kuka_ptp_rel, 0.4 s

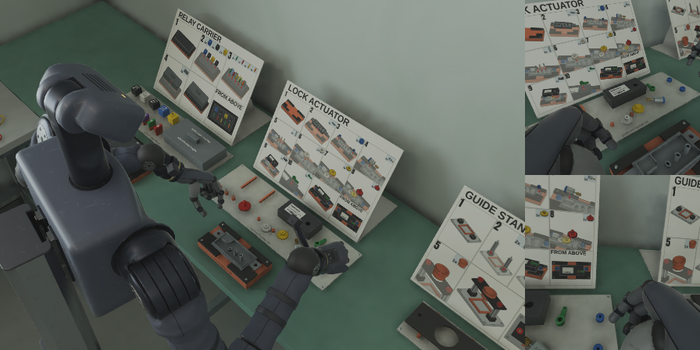R joints 5 17 -15 112 15 -66 45, 523 -143 100, 13 44 -89, 97 -25 2, 28, tips 15 15 124, 15 73 125, 6 43 75, -10 40 67, -22 39 60. L joints -20 39 -11 133 35 -52 41, 365 152 115, -2 -53 -85, -100 4 -1, 19, tips 15 -22 125, 15 -69 126, 6 -43 74, -10 -40 66, -21 -39 60. Torso joints 846. Camera -113 -804 1388, 38 56 -73, 82 -57 -1

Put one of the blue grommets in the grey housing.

R: PTP_REL {A1 -1.09, A2 -0.23, A3 -0.28, A4 -2.35, A5 -0.44, A6 3.30, A7 -0.52}
R: GRIP(11.7)
R: SET_thumb({thumb_x -0.1, thumb_y 5.8, thumb_z -0.9})
R: SET_index({index_x 0.7, index_y -7.1, index_z -1.4})
R: SET_middle({middle_x 0.0, middle_y -0.3, middle_z -1.1})
R: SET_ring({ring_x 0.0, ring_y 0.5, ring_z -0.9})
L: PTP_REL {A1 -4.91, A2 17.09, A3 6.36, A4 -6.79, A5 29.54, A6 14.09, A7 -16.24}
L: GRIP(13.2)
L: SET_thumb({thumb_x 0.3, thumb_y -5.5, thumb_z -0.8})
L: SET_middle({middle_x 0.0, middle_y -0.9, middle_z -0.7})
L: SET_little({little_x -0.3, little_y 0.5, little_z -1.0})
